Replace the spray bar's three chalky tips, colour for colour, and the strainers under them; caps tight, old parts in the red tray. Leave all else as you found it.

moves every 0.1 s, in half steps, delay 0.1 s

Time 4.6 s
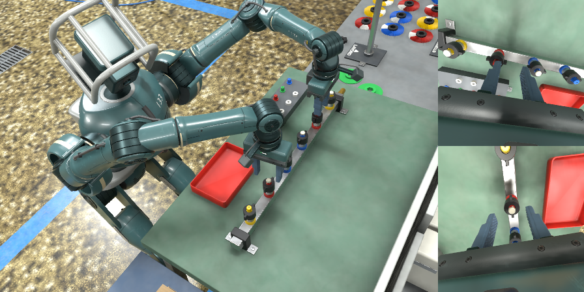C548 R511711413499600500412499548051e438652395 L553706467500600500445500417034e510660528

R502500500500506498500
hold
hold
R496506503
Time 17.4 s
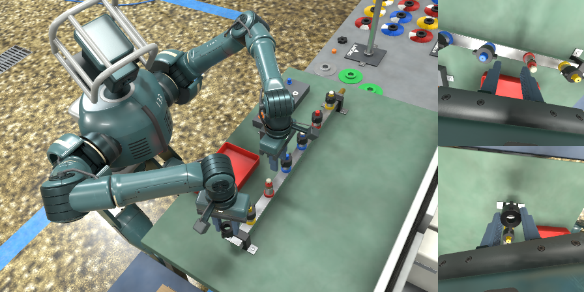C548 R483709371500600500404500528031e409653363 L517711421500600501445501417034e505654496

R476500465500508500500 L471504462e488502466
R485500478500506500500 L483502478e492500481
R493502491500504500500 L493502491
hold
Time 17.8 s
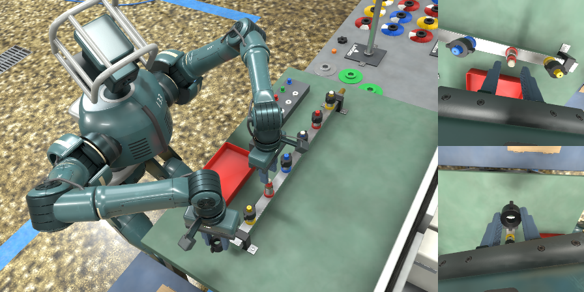C548 R478709364500600500406500533031e402654359 L511712414500600500445500417034e502654488

hold
hold
hold
L502510500
L502522500
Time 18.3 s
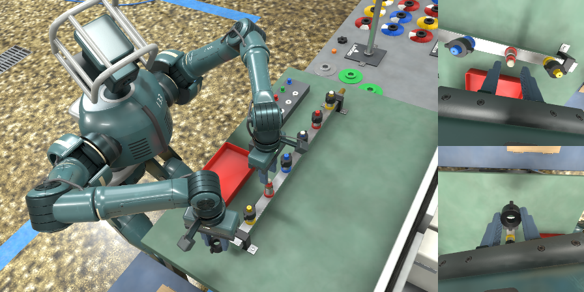C548 R478709364500600500406500533031e402655359 L511712414500600500445500417034e502654488

L502536500
L500544500
L500538500
L500524500
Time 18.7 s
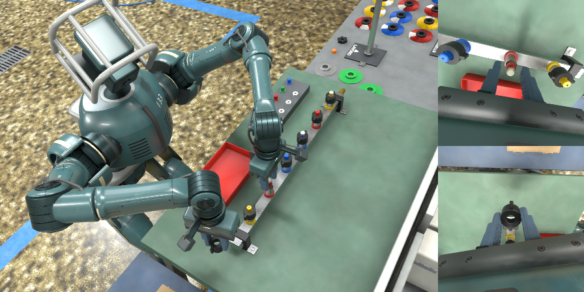C548 R478709364500600500406500533031e402655359 L511721414500600500445500417034e504657487

L500510502
hold
L500500500
L500500498500500500478
hold
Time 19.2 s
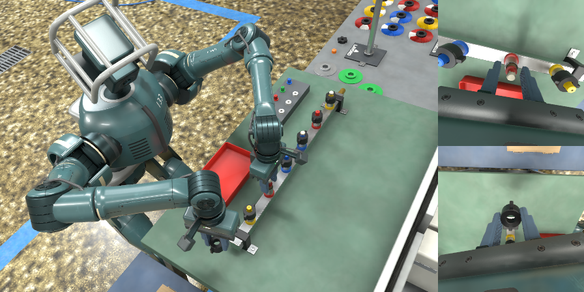C548 R478709364500600500406500533031e402655359 L511723414500600500445500417034e505658487

L500500500
hold
hold
hold
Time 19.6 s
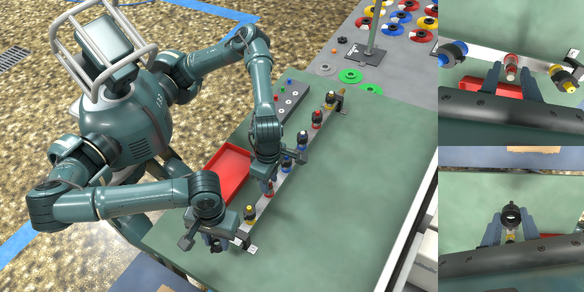C548 R478709364500600500406500533031e402655359 L511723414500600500445500417030e505658487

hold
hold
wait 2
L500486500500500500490
L500472500500500502500
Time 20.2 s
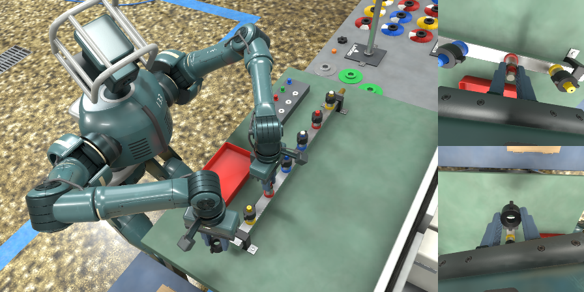C548 R478709364500600500406500533031e402655359 L511723414500600500445500417018e505658487

L496454501505500509500e489488495
L489444507510500515500
L467462520512500518500
L445490533512500518500
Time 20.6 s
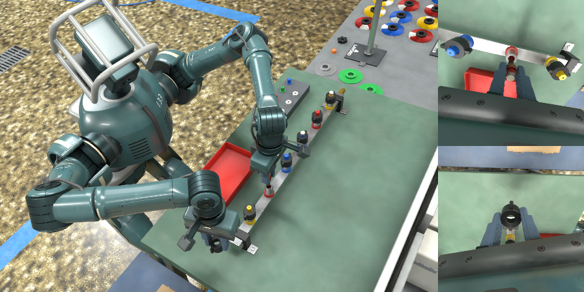C548 R478709364500600500406500533031e402654359 L510713414494600504445500416018e503656486

L428514545512500518500
L415530552512500518500e506494529
L412536555512500518500e507496527
L415536554514500518500e509502521
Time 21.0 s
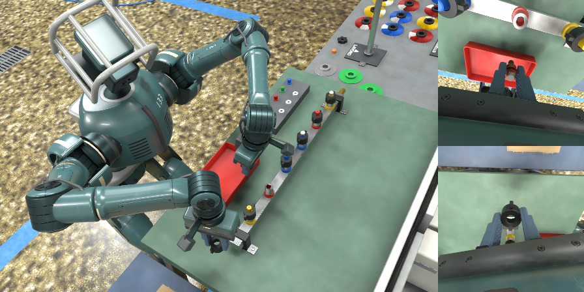C548 R478709364500600500406500533031e402655359 L495715423481597512445500417018e504655491

L426534547514500520500e510508513
L439528537512500520500
L456518527512500518500
L472508517510500515500
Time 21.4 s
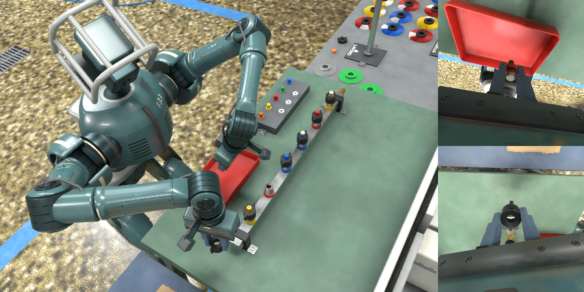C548 R478709364500600500406500533031e402655359 L478722434468592521445500417018e506656494

L487504508507500511500
hold
L500500500
hold
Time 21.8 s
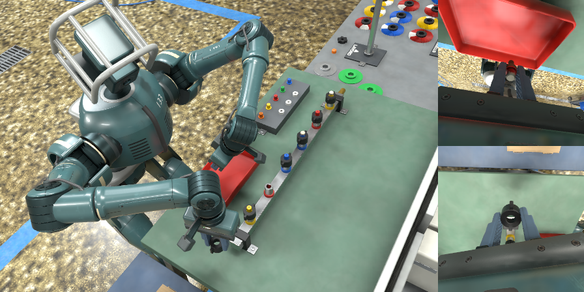C548 R478709364500600500406500533031e402655359 L475724436461588526445500417018e508659494

L500500498
L501506496
L499516494
L501530496
L500542500
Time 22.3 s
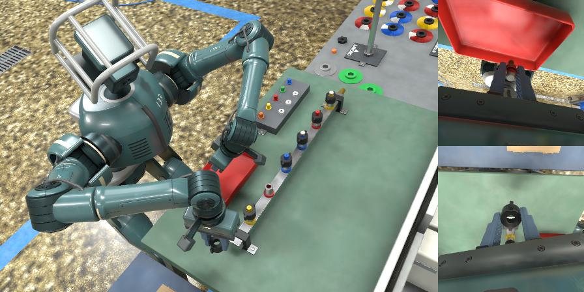C548 R478709364500600500406500533031e402655359 L474725435461588526445500417018e508660493

L500544500e505514491
L500538500e503510490
L500528500e503508494
L500518500
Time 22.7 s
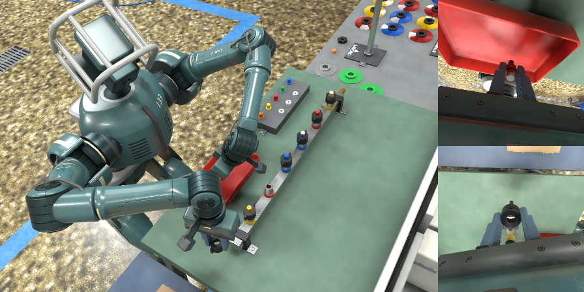C548 R478709364500600500406500533031e402654359 L474734435461588526445500417018e509663491

L500508500
hold
hold
L500500500500500500516
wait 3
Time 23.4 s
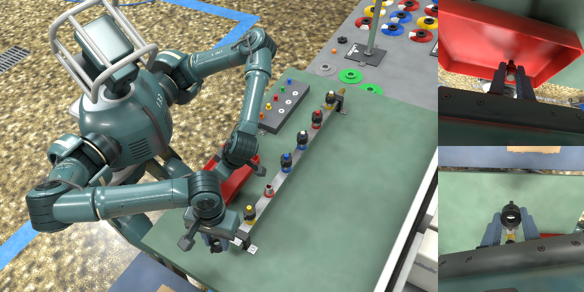C548 R478709364500600500406500533031e402655359 L474737435461588526445500417018e509664490

hold
hold
hold
hold
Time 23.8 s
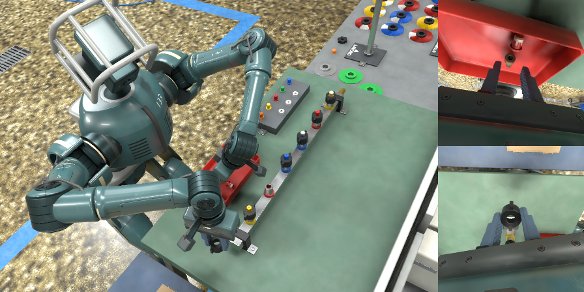C548 R478709364500600500406500533031e402655359 L474737435461588526445500417034e509664490

L500498500
L500486500
L502470500
L504452502497500496500
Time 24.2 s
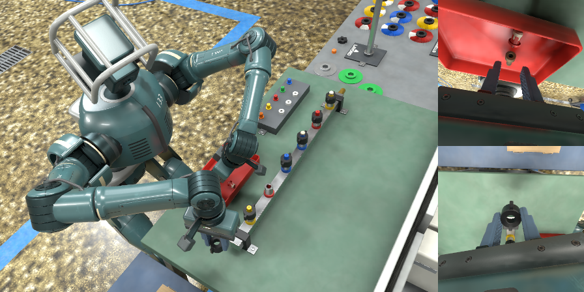C548 R478709364500600500406500533031e402655359 L474735435461588526445500417034e509663490

L509440507493500489500
L526450530492500487500e491464551
L547472556493500489500e502476577
L563488575493500489500e508490594
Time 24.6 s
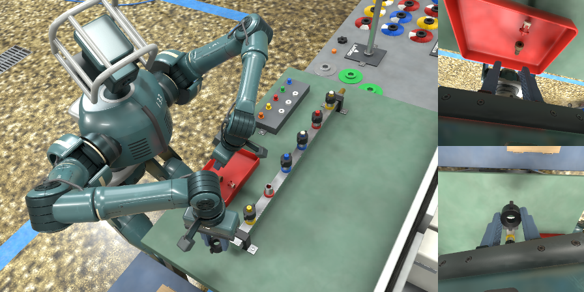C548 R478709364500600500406500533031e402655359 L479724440468592521445500417034e507657498

L568496583493500489500e509502602
L570502585493500489500e505510605
L570504585492500487500e501518605
L570504585494500487500e495524602
